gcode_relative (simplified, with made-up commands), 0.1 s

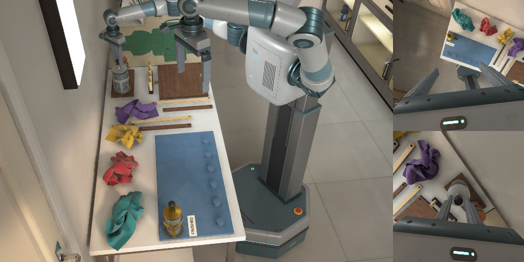R 474 -771 204, 0 0 -100, 25 -97 0, 38. L 584 141 647, 0 0 -100, 0 -100 0, 128. Base. Camera 1169 1034 1377, -41 -62 -67, -83 56 -1

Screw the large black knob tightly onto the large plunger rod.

T1 G91 G1 X-0.8 Y0.3 Z-0.1 A0.0 B0.0 C11.4 S37.9
